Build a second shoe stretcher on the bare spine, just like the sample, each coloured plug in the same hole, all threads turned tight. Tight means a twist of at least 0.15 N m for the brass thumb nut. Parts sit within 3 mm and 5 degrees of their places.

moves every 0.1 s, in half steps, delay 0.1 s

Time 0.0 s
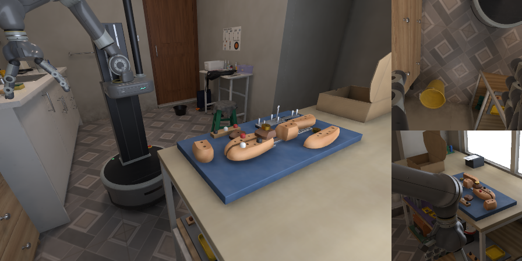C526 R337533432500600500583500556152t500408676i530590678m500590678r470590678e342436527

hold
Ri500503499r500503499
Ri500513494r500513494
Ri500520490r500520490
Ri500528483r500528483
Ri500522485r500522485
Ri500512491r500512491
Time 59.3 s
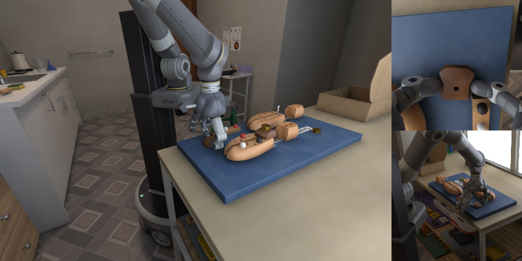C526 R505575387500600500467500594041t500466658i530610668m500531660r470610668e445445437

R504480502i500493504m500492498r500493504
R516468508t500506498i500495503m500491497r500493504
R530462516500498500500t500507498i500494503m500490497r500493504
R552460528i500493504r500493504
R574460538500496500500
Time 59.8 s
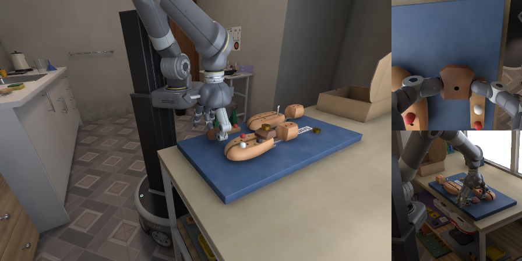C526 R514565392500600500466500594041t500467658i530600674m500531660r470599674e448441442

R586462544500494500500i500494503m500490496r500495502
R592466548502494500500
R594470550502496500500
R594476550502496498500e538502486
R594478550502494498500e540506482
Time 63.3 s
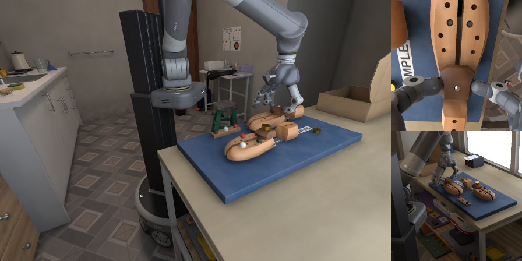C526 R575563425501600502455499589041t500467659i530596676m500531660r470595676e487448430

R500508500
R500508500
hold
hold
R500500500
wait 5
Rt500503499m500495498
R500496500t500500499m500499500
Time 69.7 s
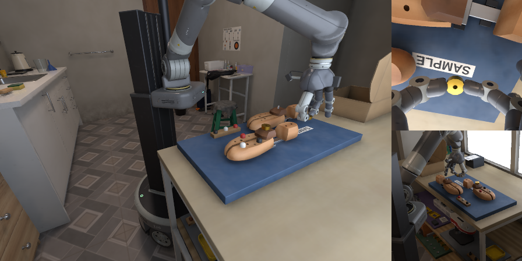C526 R592563408501600500586499551020t500475658i530596675m500519660r470597675e504453431

R452458552500562502500
R452462550500562500500
R452470548502558500500
R458478542502554502500
R468488534502542502500
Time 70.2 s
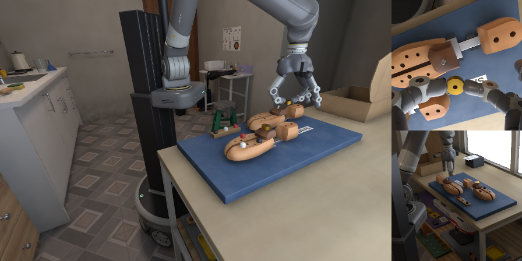C526 R579553421501600499600499496020t500475658i530595676m500519660r470595676e495439448

R476498526502530502500
R486508514502518502500
R496514504
R500510500
hold
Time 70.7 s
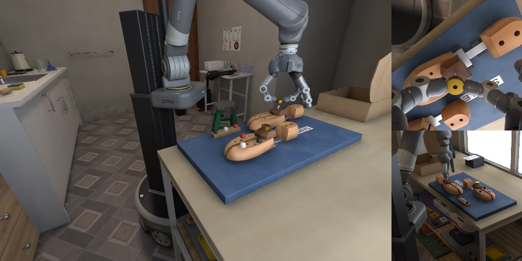C526 R576555425500600500598500481020t500475658i530595676m500519660r470595676e494438451

hold
R500500500
R500504500
R500510500
R500512500
R500510500
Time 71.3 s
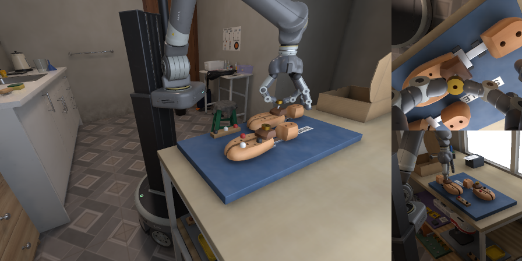C526 R576557425500600500598501481020t500475658i530595676m500519660r470595676e494438450

R500508500
R500508500
R500508500
R500508500
R500508500
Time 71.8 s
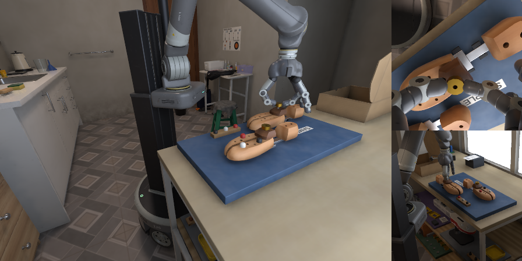C526 R576559425500600500598500481020t500475658i530595676m500519660r470595676e495439449

R500506500
hold
hold
R500500500500518498500
R500500500500538498500e500498504
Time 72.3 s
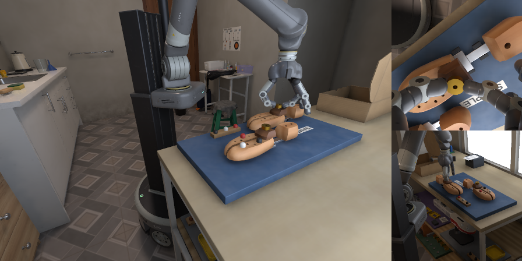C526 R576560425500600500597500475020t500475658i530595676m500519660r470595676e495439450

R500500500500556500500
R498500500500572500500
R498500500500586500500
R498500500500596500500
R498500500500602500500
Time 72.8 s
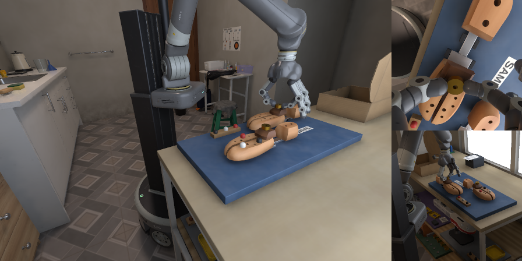C526 R575560425500600500563500423020t500475658i530595676m500519660r470595676e497438454

R498500500500602500500e506498514
R498500500500602500500
R498500500500602500500
R498500502500602500500
R498500502500602500500
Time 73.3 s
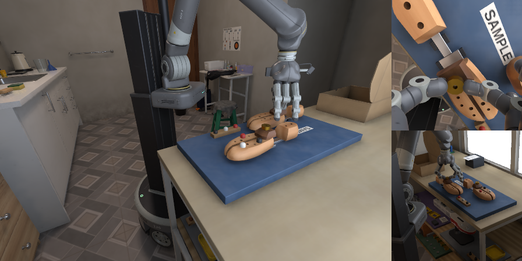C526 R575560424500600500460500408020t500475658i530595676m500519660r470595676e500437458

R500500502500602500500
R500500502498600500500e506498512
R500500502498600500500
R500500502500602500500
R500500504500602500500
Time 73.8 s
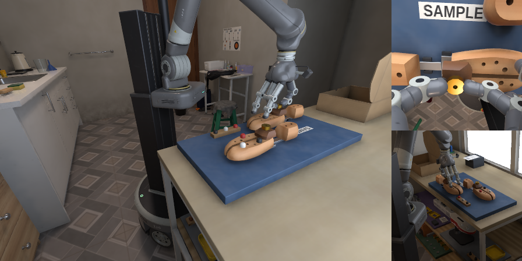C526 R575560425500600500403500474020t500475658i530595676m500519660r470595676e502436463

R500500502500600500500
R502500502500590500500
R502500502500574500500
R502500502500550500500
R500500502500530502500
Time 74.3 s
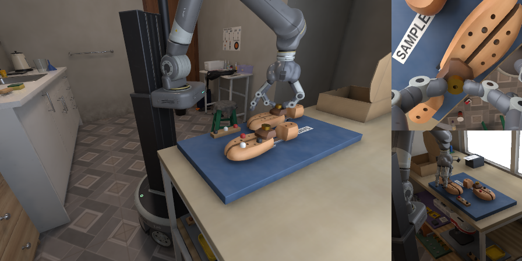C526 R575560425501600500418500557020t500475658i530595676m500519660r470595676e503436466

R500500500500522502500e514500520
R502500500500512500500
hold
hold
R500500500
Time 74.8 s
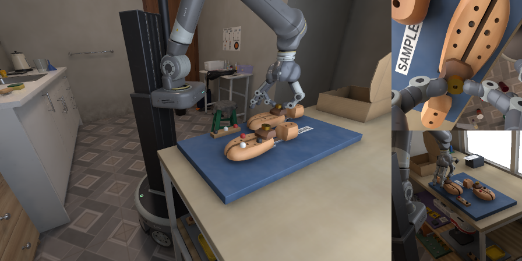C526 R575560425500600500424500565020t500475658i530595676m500519660r470595676e505436469

Rt500503498m500493497
R500500500500498500500t500501499m500497499
R500500500500494500500t500499500m500501500
R500500500500484500500t500498500m500502500
R500500500500472500500t500497500m500503500
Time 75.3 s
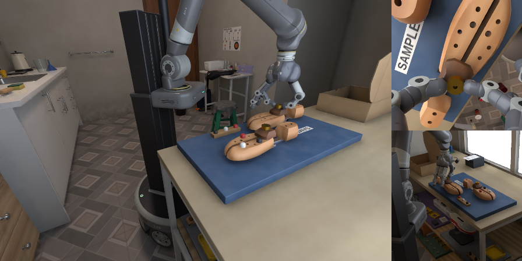C526 R575560425500600500420500560023t500474658i530595676m500520661r470595676e505436468

R500500500500452500500t500496501m500504500
R498500498500432500500t500493502i500513493m500509500r500513493
R498500498500416500500t500495500i500520489m500507499r500517491
R500500498500404500500t500499500i500520488r500521487
R500500498500400500500t500501499i500517488m500501500r500515490
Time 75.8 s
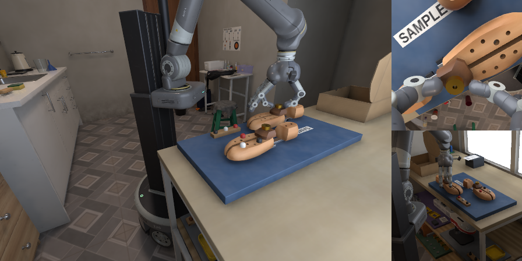C526 R575560425500600500400500495037t500468658i530613666m500529660r470611668e504436466

R500500498500398500500i500511492r500510492
R500500500500398500500i500507494r500508493
R500500500500398500500i500503497
R500500498500398500500i500502498
R502500498500400500500r500505496
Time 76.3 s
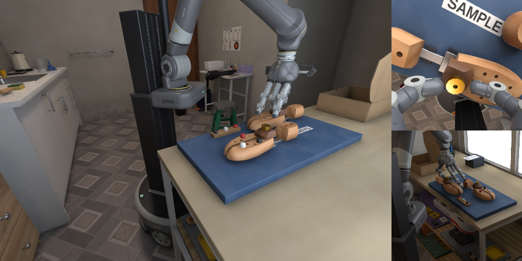C526 R575560425500600500450499413036t500469658i530624658m500529660r470621660e502436463

R502500500502400500500r500505496
R502500500502398500500r500503497
R500500498500398500500e488502480
R500500500500400500500r500501499
R500500500500400500500r500503497
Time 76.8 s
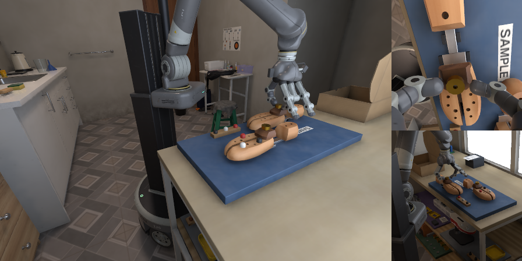C526 R575560425500600500545500411036t500469658i530625657m500529660r470622659e500437458

R502500502500400500500
R502500502500410500500
R500500500500424500500
R500500500500442500500
R500500500500460500500
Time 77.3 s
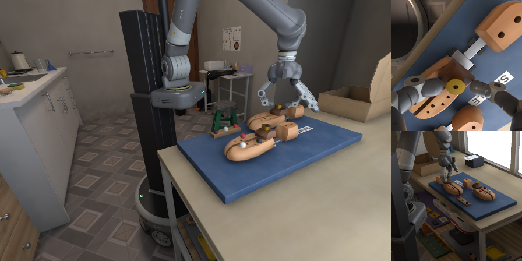C526 R576560425500600500595500470036t500469658i530625657m500529660r470622659e498437455

R500498500500478500500
hold
R500500500
hold
Rt500503500m500496500r500502498
Rt500512500m500488500
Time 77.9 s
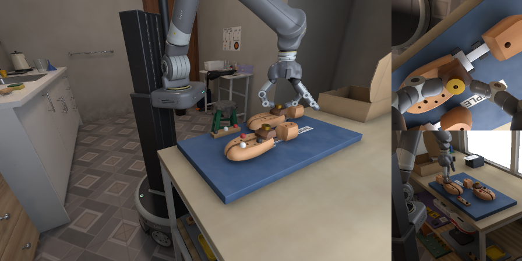C526 R576560425500600500598500479035t500469658i530625657m500528660r470622659e498437455

Rm500488500
Rt500510500m500493500r500503497
Rt500497500m500499499
Rt500498498i500497503m500495496r500502498
Rt500500497i500493506m500492495r500498501
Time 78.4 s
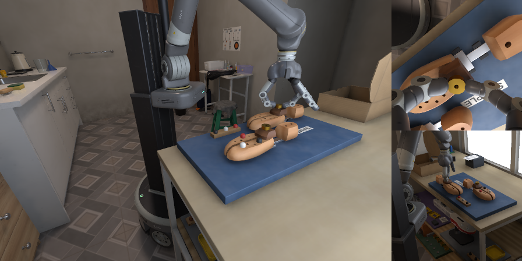C526 R576560425500600500598500479023t500475658i530624657m500521661r470620661e498437455

Rt500503498i500493506m500492496r500494504
R500498500500502500500t500505498i500492506m500492497r500493505
R500498500500516500500i500492506r500495503
R500498500500534500500i500492506m500492497r500499501
R500498500500554500500i500492505r500501499e502500502
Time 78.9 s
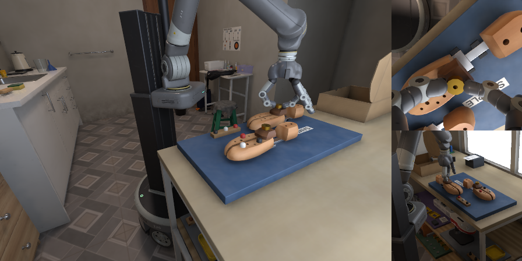C526 R576560425500600500592500461021t500475657i530612667m500519660r470606671e498437455

R500500500500570500500i500492505
R500500500500584500500i500492505
R500498500500596500500i500492505r500503498
R498500500500600500500i500492504
R498500500500600500500
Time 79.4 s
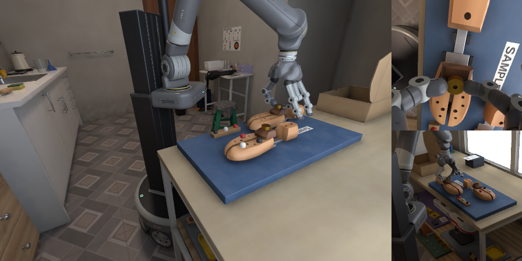C526 R575560425500600500538500408020t500475657i530601674m500519660r470604673e500437459

R498500500500602500500
R498500500500602500500i500496501
R498500502500602500500
R498500502498602500500
R500500502498600500500e504498510
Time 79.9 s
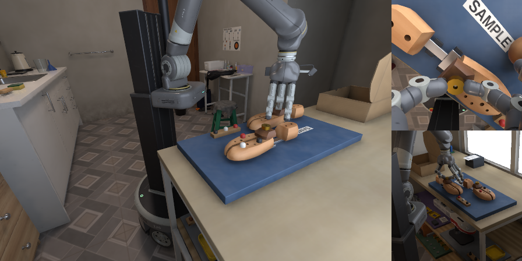C526 R575560425500600500436500423020t500475657i530594676m500519660r470604673e503436463

R500500502500600500500
R500500502500602500500
R500498502500602500500
R500500502500602500500
R500500502500600500500
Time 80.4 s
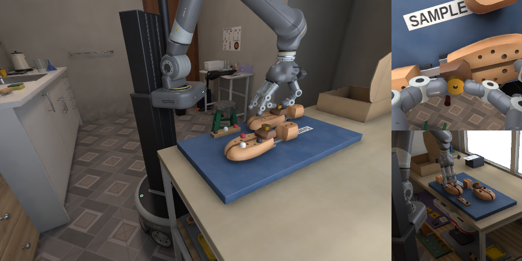C526 R575560425500600500400500502020t500475657i530594676m500519660r470604673e505436467

R500500502500590500500
R500500502500576500500
R500500500500558500500
R500500500498540502500
R500500500500522502500
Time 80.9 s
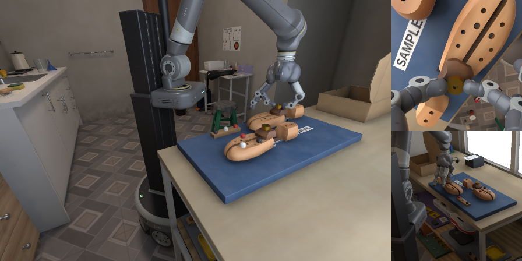C526 R575560425500600500423500563020t500475657i530594676m500519660r470604673e506436470

R500500500500506500500
hold
hold
R500500500500496500500t500502499m500495498r500502499
R500498500500492500500t500501500m500499500r500501500
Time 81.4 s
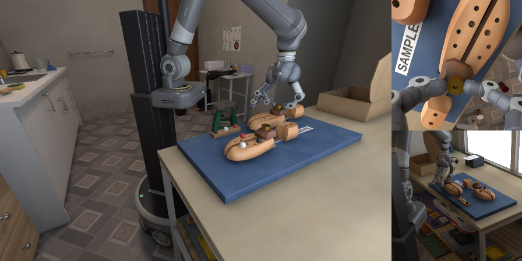C526 R575560425500600500424500565020t500475657i530594676m500519660r470604673e506436470

R500498500500484500500t500499500m500501500
R500500500500470500500t500497500m500503500
R500500500500450500500t500496500m500504499e492500488
R498500498500430500500t500493500i500507497m500509499r500505497
R498500498500414500500t500496500i500515492m500507500r500512491
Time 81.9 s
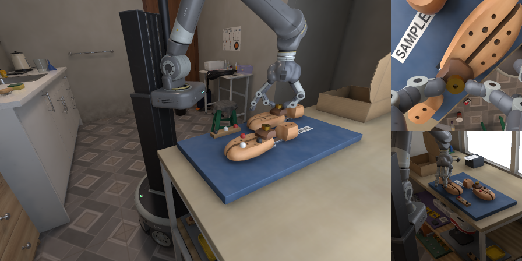C526 R575560425500600500405500530029t500471657i530595675m500524660r470604673e505436468

R500500498500404500500t500498500i500522488r500510493
R500500498500402500500i500517489r500514489
R500500498502400500500i500513491r500512490
R500500500502400500500i500509492r500509493
R502500498500400500500i500507494
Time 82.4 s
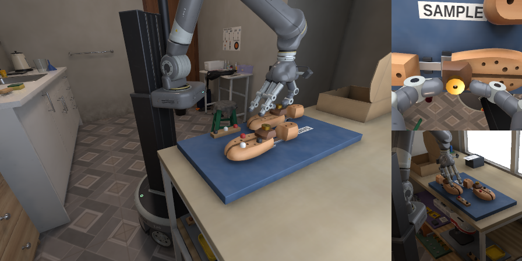C526 R575560425500600500427500432036t500469657i530621660m500528660r470617664e503436464

R502500498500400500500r500505496e488502482
R502500500500400500500i500502498r500505496
R500500498500400500500r500505496
R500500500502400500500
R502500500502400500500i500501500
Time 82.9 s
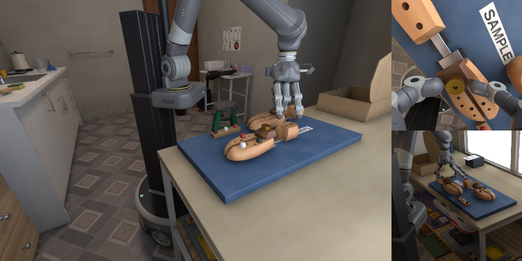C526 R575560425500600500516500401036t500469657i530624657m500528660r470624658e501437460

R502500500500400500500
R502500502500400500500
R500500502500402500500e490502480
R500500500500414500500
R500500500500428500500
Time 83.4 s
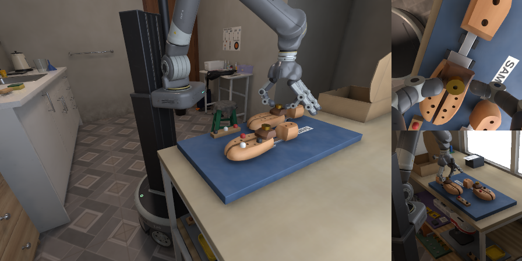C526 R576560425500600500584500446036t500469657i530625657m500528660r470625657e499437456

R502500502500444500500
R500500500500460500500
R500498500500480500500
hold
hold
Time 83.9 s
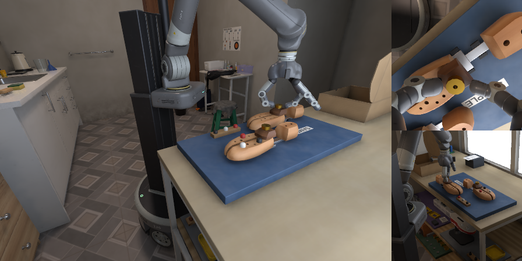C526 R576560425500600499597500476036t500469657i530625657m500528660r470625657e498437454

hold
Rt500509501m500491500
Rt500512501m500488500
Rt500511500m500488500
Rt500498499m500500499
Rt500498498i500498502m500498497r500497502
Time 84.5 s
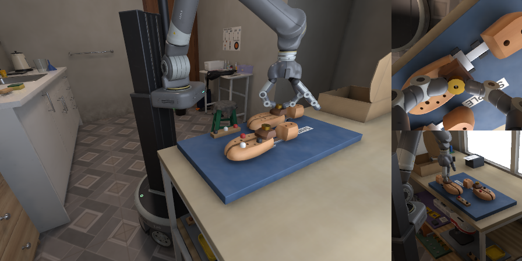C526 R576560425500600499597500475024t500474659i530625657m500521661r470624657e498437455

Rt500501497i500494505m500495495r500493506
R500500500500508500500i500491508r500493506
R500500500500526500500t500506498i500492507m500493498r500492506
R500500500500546500500i500492506r500492506
R500500500500562500500i500492506r500492506
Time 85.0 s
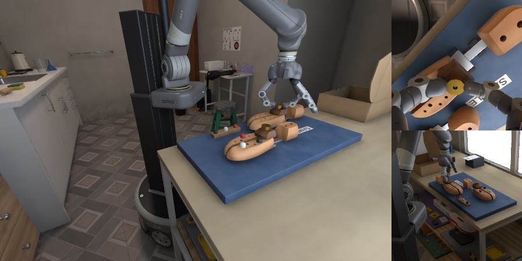C526 R576560425500600500590500457021t500475657i530615666m500519659r470614665e499437455

R500500498500578500500i500494504r500492505
R500500498500592500500m500493498r500492505
R498500500500598500500t500505498r500492505
R498500500500600500500i500502499r500492505e504498510
R498500500500600500500
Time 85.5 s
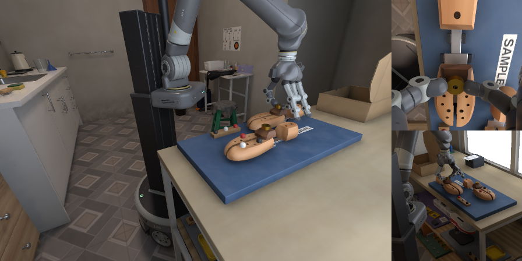C526 R575560425500600500514500401021t500475658i530605672m500519660r470601674e501437459

R498500500500600500500
R498500502500600500500
R498500502500600500500
R498500502500600500500
R500500502500600500500
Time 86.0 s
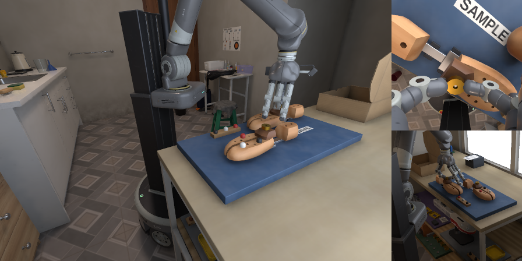C526 R575560425500600500426500433020t500475658i530607671m500519660r470599675e503436464

R500500502500600500500
R500500502498600500500
R500500502498600500500e504500510
R500500502500598500500
R500500502500592500500
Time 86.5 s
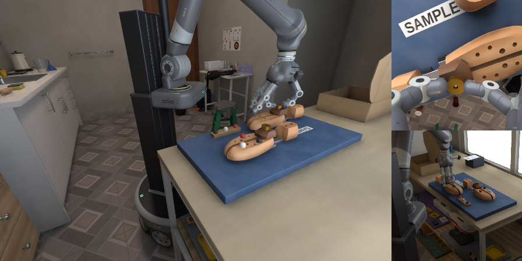C526 R575560425500600500403500523020t500475658i530607671m500519660r470599675e505436467

R502500504500582500500
R502500502500566500500
R500502502500548500500
R500500500500528500500
R500500500500512500500
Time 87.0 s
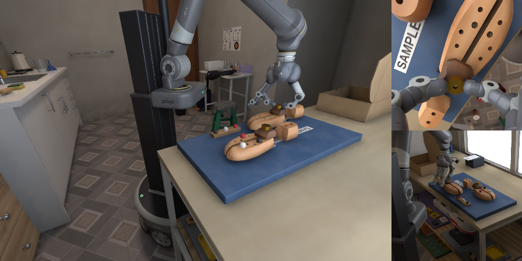C526 R575560425500600501425500566020t500475658i530607671m500519660r470599675e506436470

Rm500494497r500500499
Rt500502499m500496498r500501499
Ri500504497m500497499r500503498
R500500502500498500500t500501500i500502498m500498500r500501499
R500500502500494500500t500501500i500499500m500499500r500499501
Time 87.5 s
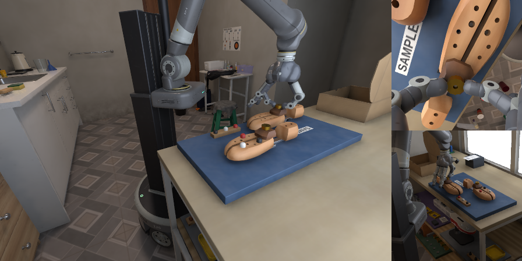C526 R575560425500600501424500565021t500475658i530605672m500520660r470600674e506436470

R500500500500488500500t500499500i500501500m500501500
R500500500500478500500t500497500i500503498m500503500
R500502500498460500500t500496500m500504500
R500502500498440500500t500493501i500507495m500508500r500507496
R500500498500422500500t500495500i500512491r500514491
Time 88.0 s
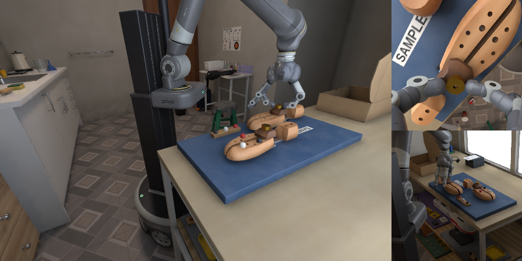C526 R575561426500600500408500538030t500471658i530607671m500524660r470600675e505436469

R500498496500410500500t500498500i500512491m500504500r500515491
R500500498500404500500i500512491r500515490
R500500500500402500500t500501500i500508493r500512490e490500480
R500500498500402500500i500505495r500506495
R500500496500402500500i500503497r500505496
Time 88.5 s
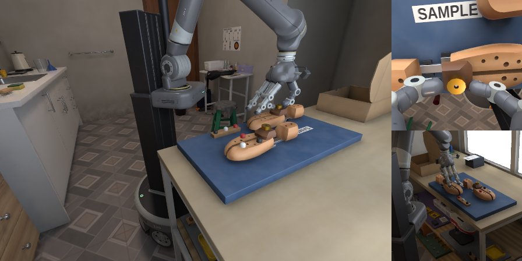C526 R575561425500600500419500441036t500469658i530623658m500528660r470618663e503436464

R502500500500402500500r500505496
R502498500502402500500r500505496
R500498498502402500500r500503497
R500500500500402500500
R502500502500402500500
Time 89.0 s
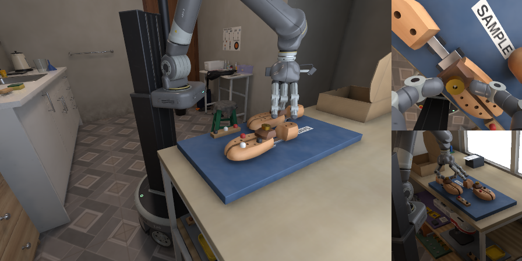C526 R575560425500600500493500400036t500469658i530624657m500528660r470624658e502436461

R502500500500402500500e490504480
R502500500500404500500
R500500500500404500500
R500500502500408500500
R500500500500420500500
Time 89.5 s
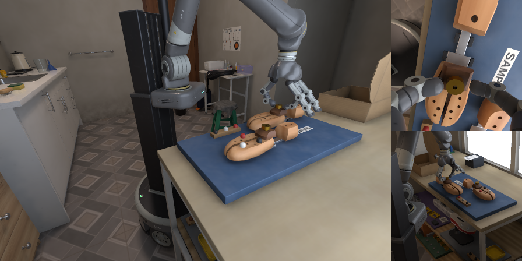C526 R576560425500600500576500435036t500469658i530624657m500528660r470624657e499437457

R500500500500436500500
R500500502500452500500
R500500500500470500500
hold
hold
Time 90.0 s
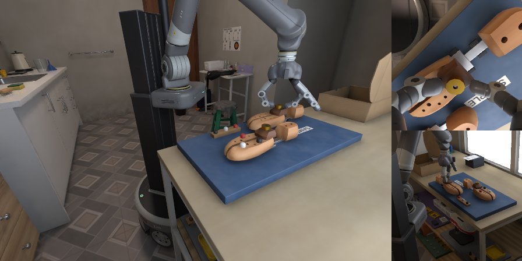C526 R576560425500600500595500470036t500469658i530624657m500528660r470624657e498437455

hold
Rt500509500m500491500
Rt500512500m500488500
Rt500511500m500488500
Rt500497500m500494500
Rt500498498i500499501m500497497r500499501
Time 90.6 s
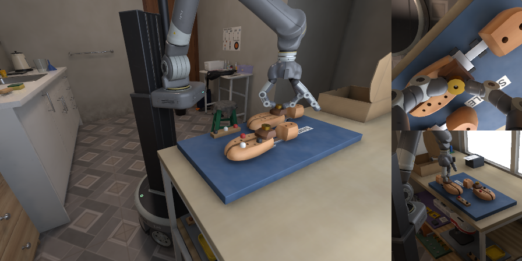C526 R576560425500600500595499470022t500475659i530624657m500520662r470624657e498437455

R502502500t500501497i500495504m500495496r500495505
Rt500504497i500493506m500493495r500493506
Rt500503499i500492506m500496498r500493506
R500498500500502500500t500501499i500492506m500499499r500492506
R500498500500508500500i500492506r500493505
